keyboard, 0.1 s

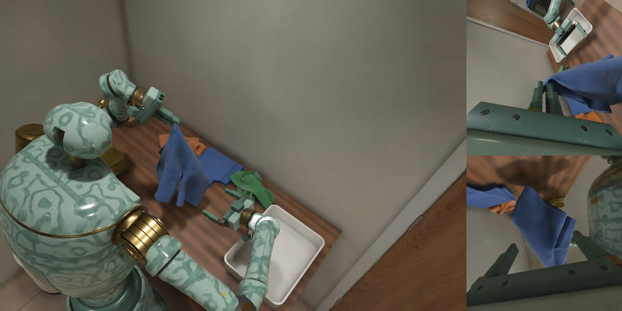R 49 1025 677, -76 27 59, -61 0 -79, 110. L -108 776 807, 84 53 -11, -54 84 -1, 8. Base. Camera 1249, 8 75 66, 99 -10 0

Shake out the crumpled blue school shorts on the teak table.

L> x1
